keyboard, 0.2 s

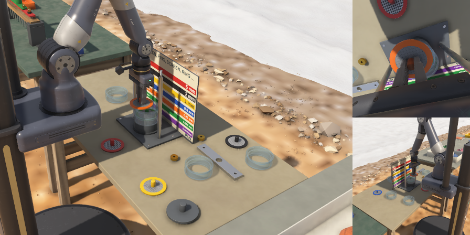R -96 818 1426, 1 100 0, -59 1 81, 15. Base. Camera 975, 3 53 85, 100 -5 0

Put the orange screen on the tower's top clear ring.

> d13 f8 w21 x8
